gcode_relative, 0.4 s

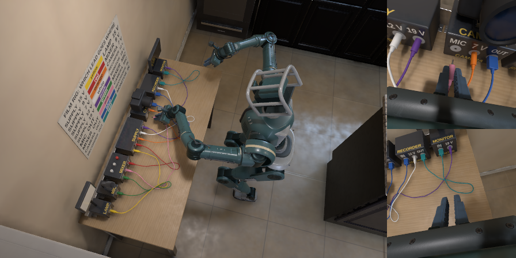R 443 -333 982, 61 0 -79, -1 -100 0, 12. L 659 36 829, 71 -1 -70, 0 -100 0, 11. Base. Camera 239 851 2429, 10 -44 -89, -97 -25 2

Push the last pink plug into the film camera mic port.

T2 G91 G1 X20.1 Y-0.3 Z-0.6 A0.1 B0.0 C-1.9 S0.0
